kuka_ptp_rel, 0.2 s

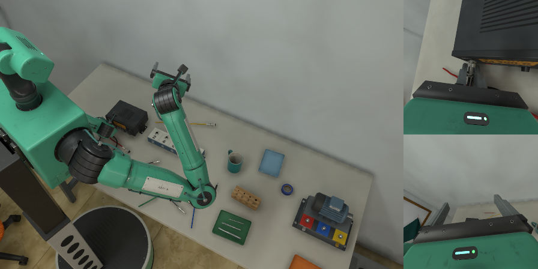R joints 45 38 -4 140 -113 84 41, 494 -182 1518, 71 64 -31, 54 -77 -34, 110. L joints 18 36 -75 94 -9 -94 -104, 418 303 847, 38 61 -69, 21 -79 -58, 17. Torso joints 915. Base. Camera -119 -868 2388, 45 39 -81, 68 -74 2

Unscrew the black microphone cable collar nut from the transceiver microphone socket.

R: PTP_REL {A1 -0.05, A2 0.01, A3 0.03, A4 -0.13, A5 0.03, A6 -0.06, A7 -0.13}
L: PTP_REL {A1 -4.05, A2 8.41, A3 4.36, A4 6.52, A5 2.56, A6 20.46, A7 9.46}
L: GRIP(9.7)
